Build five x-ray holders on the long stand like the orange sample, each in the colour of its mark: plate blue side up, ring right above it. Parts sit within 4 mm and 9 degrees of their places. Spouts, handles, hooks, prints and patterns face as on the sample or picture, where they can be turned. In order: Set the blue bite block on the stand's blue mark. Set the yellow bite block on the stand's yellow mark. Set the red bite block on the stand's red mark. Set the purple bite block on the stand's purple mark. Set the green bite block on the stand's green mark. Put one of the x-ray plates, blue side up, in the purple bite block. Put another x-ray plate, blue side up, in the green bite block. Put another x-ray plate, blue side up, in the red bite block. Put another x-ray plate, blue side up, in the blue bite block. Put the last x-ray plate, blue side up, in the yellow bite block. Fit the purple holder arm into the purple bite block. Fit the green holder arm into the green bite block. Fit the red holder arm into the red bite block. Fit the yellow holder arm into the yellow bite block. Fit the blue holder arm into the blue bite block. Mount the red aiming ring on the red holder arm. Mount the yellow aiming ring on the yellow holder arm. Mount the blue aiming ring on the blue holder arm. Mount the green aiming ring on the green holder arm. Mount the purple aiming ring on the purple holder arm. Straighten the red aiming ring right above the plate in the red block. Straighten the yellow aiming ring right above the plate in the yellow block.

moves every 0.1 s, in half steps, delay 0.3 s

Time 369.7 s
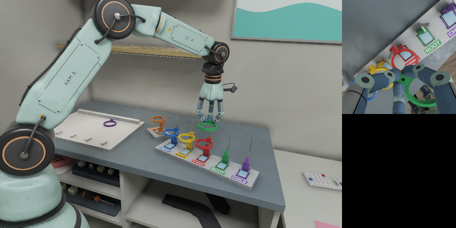C521 R546580443505600508466509406007t500495646i513508646m487507646e467500401

R557492482503524501500t500505496m518495490
R546504487503514501500
R532512491500506500500
R517508494t500505498
Ri482496491
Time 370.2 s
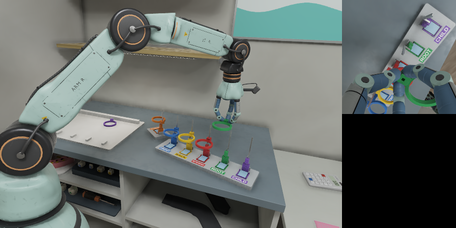C521 R561578438506599510444512418008t500494645i513508646m487507646e477507400

Rm518495491
hold
R501504502
R505516508
R510528515498498504500
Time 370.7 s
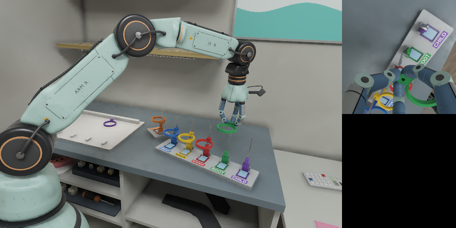C521 R563579437507599509443511418008t500494646i513508646m487507646e479509400

R508528512
R503520505
R499510498
R499508498
R500510500m518496490
